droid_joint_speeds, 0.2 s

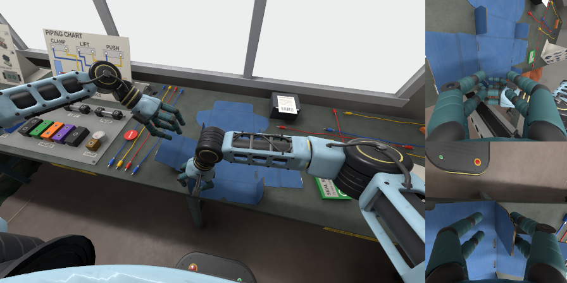R joints 74 6 -96 94 75 -68 -4, 364 125 42, -1 27 -96, -6 96 27, 43, tips 19 -29 131, 19 30 131, -19 29 131, -19 -29 131. L joints 93 73 -98 106 -54 62 -65, 460 204 179, 4 -67 -75, 5 -74 67, 32, tips 19 24 131, 19 -24 131, -19 -24 131, -19 24 131. Torso joints 665. Base. Head 11 52. Camera 128 17 578, 61 12 -79, 20 -98 0

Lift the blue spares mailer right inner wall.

[0.29, -0.08, 0.14, 0.10, 0.25, -0.19, 0.18, 0.61, 0.000, 0.000, 0.000, 0.000, 0.000, 0.000, 0.000, 0.000, 0.000, 0.000, 0.000, 0.000, -0.01, 0.00, 0.00, 0.00, 0.00, -0.01, -0.01, 0.71, 0.000, 0.000, 0.000, 0.000, 0.000, 0.000, 0.000, 0.000, 0.000, 0.000, 0.000, 0.000, 0.003, 0.000, 0.000, 0.00, 0.00, 0.00]
